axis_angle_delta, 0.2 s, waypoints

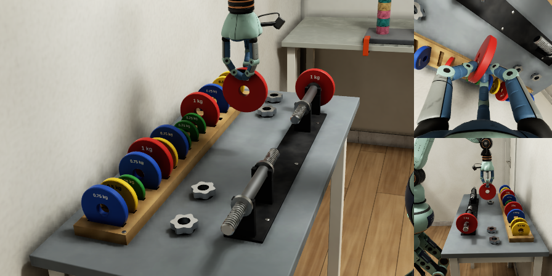R 452 -52 209, 0 1 -100, 1 100 1, 6, tips 0 -20 146, 6 5 145, -4 5 145. Base. Camera 50 1155 635, 35 -84 -42, -93 -36 -6

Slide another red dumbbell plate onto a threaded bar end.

position: -2.1 2.6 -0.7; rotation: 0.48 0.87 0.11 0.1; gripper: 2.8; thumb: 0.0 3.0 -1.8; index: -3.0 -1.9 -2.9; middle: 2.9 -2.0 -2.9
base: 0.0 0.0 0.0
